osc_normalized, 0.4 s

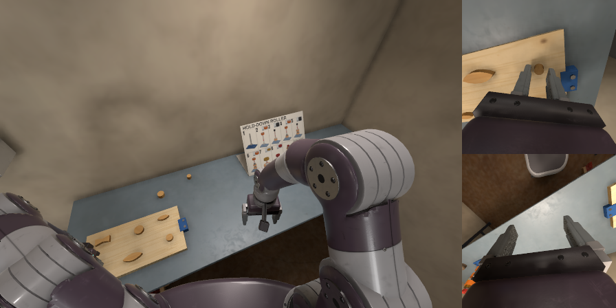R 330 -116 248, 0 0 -100, 0 100 0, 94. L 269 517 47, 0 0 -100, 6 100 0, 32. Base. Camera 24 -1 861, 72 -3 -69, -5 -100 0

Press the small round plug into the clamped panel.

[0.000, 0.000, 0.000, 0.000, 0.000, 0.000, -1.00, -0.002, -0.009, 0.547, 0.008, 0.009, 0.003, -0.58, 0.000, 0.000, 0.000]
